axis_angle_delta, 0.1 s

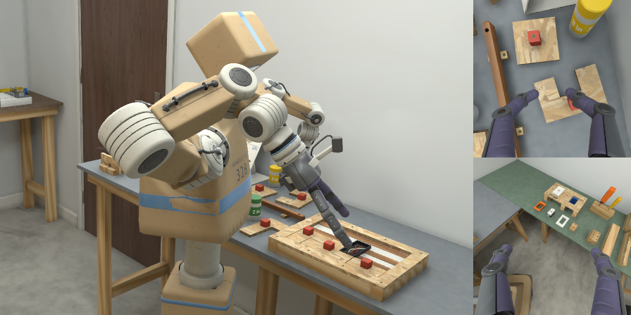R 322 -432 1281, 68 -7 -73, -4 -100 6, 126, tips 0 -74 146, 0 74 147. L 210 707 936, -22 21 -95, 69 72 0, 43, tips 0 30 146, 0 -30 146. Base. Camera 223 -1330 1675, -10 95 -31, 99 13 7

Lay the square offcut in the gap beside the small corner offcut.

right position: 0.0 0.0 0.0
left position: 0.0 0.0 -0.1; rotation: -0.19 -0.96 -0.21 0.1; gripper: 4.4; index: 0.0 0.0 0.0
base: 0.0 0.1 0.1
